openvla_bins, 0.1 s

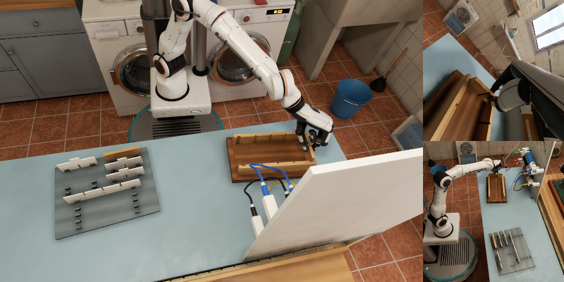R 362 21 998, 6 84 55, 100 -5 -3, 0, tips 21 54 176, 24 81 178, 9 61 97, -14 57 87, -28 53 81. Camera 1733, 5 -55 -84

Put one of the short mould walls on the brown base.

128 129 130 128 128 128 0 128 128 128 128 128 128 128 128 128 128 128 128 128 128 128
